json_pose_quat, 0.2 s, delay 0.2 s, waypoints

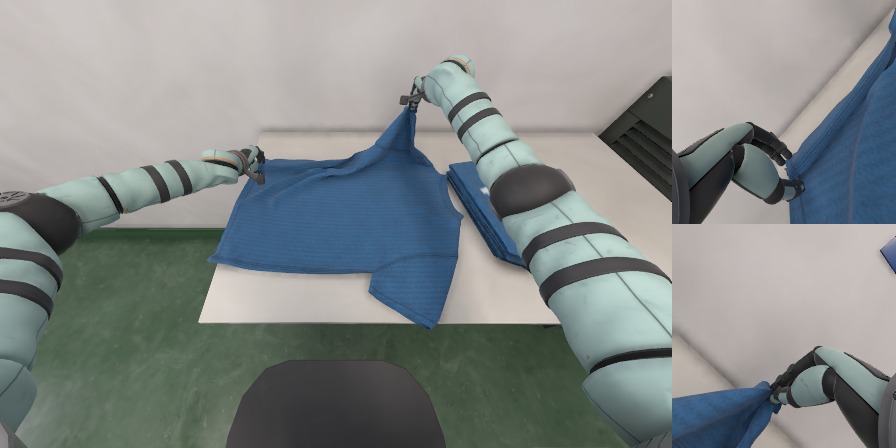R 818 -225 185, 37 -2 -93, 93 -4 37, 0, tips 13 34 106, 18 43 106, 3 40 106. L 712 236 48, 37 -3 -93, -93 8 -37, 28, tips 12 -19 104, 18 -59 105, 3 -60 105. Base. Head 0 45. Camera 163 0 518, 58 0 -82, 0 -100 0
{"right": {"position": [0.818, -0.225, 0.185], "rotation": [0.138, 0.710, 0.679, 0.130], "gripper": 0.000, "thumb": [0.013, 0.034, 0.106], "index": [0.018, 0.043, 0.106], "middle": [0.003, 0.040, 0.106]}, "left": {"position": [0.712, 0.236, 0.048], "rotation": [0.127, -0.664, 0.724, -0.139], "gripper": 0.028, "thumb": [0.012, -0.019, 0.104], "index": [0.018, -0.059, 0.105], "middle": [0.003, -0.060, 0.105]}, "base": [0.000, 0.000, 0.000], "head": [-0.002, 0.784]}

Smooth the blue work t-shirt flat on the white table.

{"right": {"thumb": [0.020, 0.079, 0.075], "index": [0.014, 0.014, 0.088], "middle": [0.005, 0.024, 0.096]}, "left": {"position": [0.722, 0.236, 0.046], "rotation": [0.100, -0.669, 0.729, -0.109], "gripper": 0.036, "thumb": [0.012, -0.016, 0.104], "index": [0.018, -0.063, 0.105], "middle": [0.003, -0.064, 0.105]}, "head": [-0.002, 0.782]}
